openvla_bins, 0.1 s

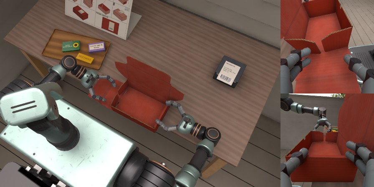R 108 87 1228, -84 -44 30, 51 -83 23, 78, tips 0 -49 145, 12 47 146, -12 46 146. L -158 -9 1327, 76 55 33, -56 83 -10, 68, tips 0 43 146, 12 -42 146, -12 -43 147. Base. Camera 2030, -6 -41 -91

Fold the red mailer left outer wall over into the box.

128 128 128 128 128 128 151 128 128 128 128 128 128 128 128 128 113 133 129 147 140 130 111 128 127 128 128 128 128 128 128 128 128 128 128
